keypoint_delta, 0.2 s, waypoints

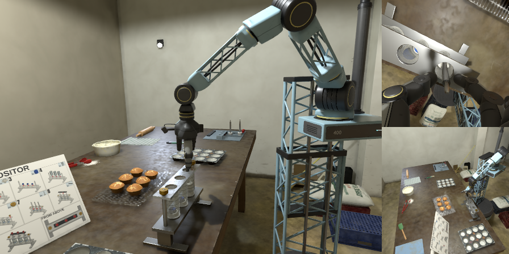R -24 337 974, -2 100 5, -8 -5 100, 30, tips 0 -27 175, 30 123 159, 0 26 178, -30 125 157. Base. Camera 566, -1 20 98, 100 3 0

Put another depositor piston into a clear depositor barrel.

R501478500500501496499500505t500500500i500503497m500501500r500500500 B500500500
